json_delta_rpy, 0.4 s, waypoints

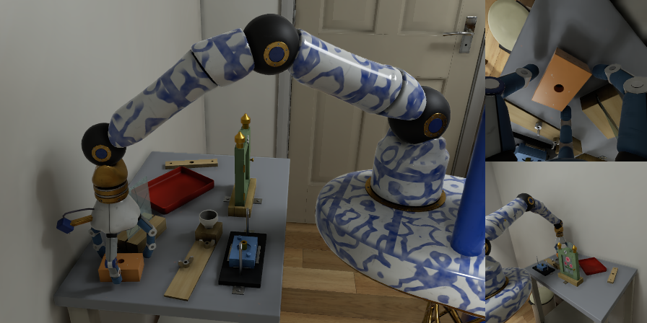R 538 337 25, 0 -1 -100, 43 -90 1, 81, tips 0 -49 146, 42 24 146, -42 24 147. Base. Camera 29 888 608, 37 -81 -46, -91 -41 0

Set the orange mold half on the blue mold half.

{"arm": {"position": {"x": -0.2, "y": -0.2, "z": 0.4}, "rotation": {"roll": 0.1, "pitch": -0.1, "yaw": 0.0}, "grip": 0.42, "thumb": {"thumb_x": 0.0, "thumb_y": 12.5, "thumb_z": 0.0}, "index": {"index_x": -10.1, "index_y": -6.1, "index_z": 0.0}, "middle": {"middle_x": 10.1, "middle_y": -6.1, "middle_z": 0.0}}}
